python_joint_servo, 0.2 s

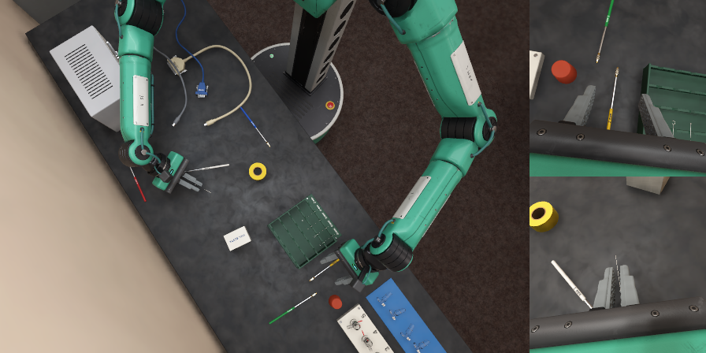R joints 58 2 -70 48 -82 64 -75, 657 133 33, -18 68 -71, 97 25 0, 8. L joints -4 57 8 90 -112 59 -20, 566 603 76, 57 -13 -81, -22 -97 0, 60. Torso joints 696. Camera 595 371 951, -11 -11 -99, -68 74 0
right.servo_j([1.012, 0.040, -1.218, 0.846, -1.437, 1.118, -1.309])
right.gripper.move(0.008)
left.servo_j([-0.069, 0.987, 0.144, 1.579, -1.950, 1.023, -0.350])
left.gripper.move(0.060)
torso.move(0.696)

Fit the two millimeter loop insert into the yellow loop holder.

right.servo_j([1.011, 0.039, -1.218, 0.844, -1.437, 1.117, -1.311])
right.gripper.move(0.009)
left.servo_j([-0.065, 0.986, 0.141, 1.576, -1.951, 1.023, -0.351])
